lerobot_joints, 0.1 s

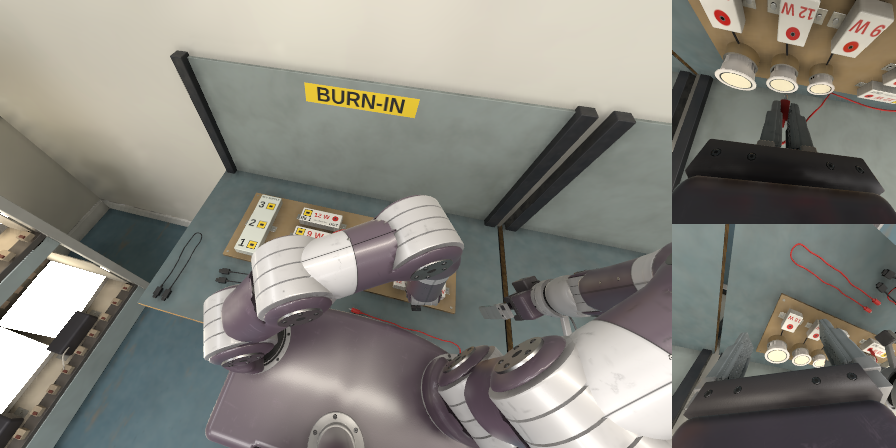R joints 41 -5 42 120 32 23 -106, 283 -326 262, 17 13 -98, -58 82 1, 94. L joints -60 40 27 101 71 -40 -15, 395 -118 190, 71 -1 -71, 1 100 0, 12. Torso joints 832. Base. Camera 10 14 894, 52 14 -84, 25 -97 0
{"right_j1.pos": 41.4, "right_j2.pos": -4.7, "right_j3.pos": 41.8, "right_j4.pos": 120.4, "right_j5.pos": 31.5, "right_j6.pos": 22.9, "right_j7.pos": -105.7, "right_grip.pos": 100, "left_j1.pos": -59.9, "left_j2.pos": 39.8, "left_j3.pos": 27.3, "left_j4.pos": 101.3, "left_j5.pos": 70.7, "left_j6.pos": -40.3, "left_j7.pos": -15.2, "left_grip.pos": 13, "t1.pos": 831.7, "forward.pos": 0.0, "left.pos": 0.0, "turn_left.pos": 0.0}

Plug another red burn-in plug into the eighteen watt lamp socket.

{"right_j1.pos": 41.1, "right_j2.pos": -4.8, "right_j3.pos": 41.7, "right_j4.pos": 120.7, "right_j5.pos": 31.5, "right_j6.pos": 22.8, "right_j7.pos": -105.4, "right_grip.pos": 100, "left_j1.pos": -59.8, "left_j2.pos": 39.6, "left_j3.pos": 27.5, "left_j4.pos": 101.4, "left_j5.pos": 70.3, "left_j6.pos": -40.3, "left_j7.pos": -14.9, "left_grip.pos": 0, "t1.pos": 831.7, "forward.pos": 0.2, "left.pos": -49.2, "turn_left.pos": 0.0}
